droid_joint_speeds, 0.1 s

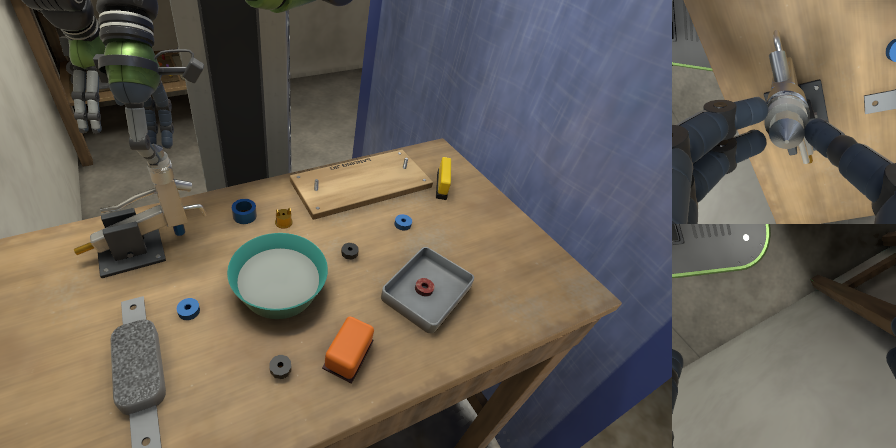R joints 0 -42 122 0 -110 0, 155 -221 106, 18 0 -98, 98 0 18, 126, tips 0 -75 146, 12 74 147, -12 74 147. L joints -48 -2 108 -30 -80 -131, 393 -44 192, -1 0 -100, 100 6 -1, 23, tips 0 22 145, 12 -18 146, -12 -18 146. Torso joints 816. Camera 923 180 563, -71 6 -70, 3 100 6

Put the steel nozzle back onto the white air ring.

[0.00, 0.00, 0.00, 0.00, 0.00, 0.00, 0.00, 0.000, 0.000, 0.000, 0.000, 0.000, 0.000, 0.000, 0.000, 0.000, -0.06, 0.36, -0.40, -0.39, -1.26, 1.61, 0.84, 0.000, -0.061, 0.005, 0.000, 0.068, 0.010, 0.000, 0.066, 0.010, 0.000]
